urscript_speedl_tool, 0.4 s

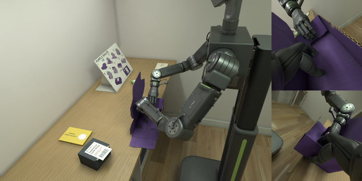R 79 796 1094, -4 99 -15, -23 -16 -96, 45, tips 13 16 104, 17 73 105, 3 74 105, -10 84 102, -23 69 92. L 20 815 977, 0 100 1, -9 1 -100, 60, tips 13 -2 105, 18 -75 106, 4 -75 105, -10 -76 102, -23 -77 91. Base. Camera 1629, -4 53 85, 100 7 0

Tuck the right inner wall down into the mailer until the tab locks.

speedl(in_tool([0.000, -0.004, 0.013, 0.14, 0.01, 0.00]), a=5) # right
rq_move(173) # right
set_thumb([0.000, 0.008, -0.001]) # right
set_index([-0.001, -0.006, 0.000]) # right
set_middle([0.000, -0.007, 0.000]) # right
set_ring([0.000, -0.006, 0.000]) # right
set_little([0.001, -0.006, 0.000]) # right
speedl(in_tool([0.000, 0.000, 0.000, 0.00, 0.00, 0.00]), a=5) # left
rq_move(64) # left
set_thumb([0.000, 0.000, 0.000]) # left
set_index([0.000, 0.000, 0.000]) # left
set_middle([-0.002, -0.003, 0.001]) # left
set_ring([0.000, 0.000, 0.000]) # left
set_little([0.000, 0.000, 0.000]) # left
set_base([0.000, 0.000, 0.000])
